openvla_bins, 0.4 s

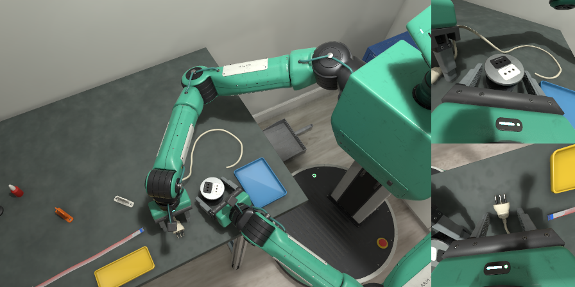R -120 237 1082, 8 64 76, -92 35 -20, 64. L -11 147 1115, -61 -41 68, 75 -57 33, 92. Camera 1067, -1 -51 -86

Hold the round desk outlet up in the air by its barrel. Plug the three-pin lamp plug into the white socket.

128 129 129 129 128 128 148 127 127 129 128 128 128 214
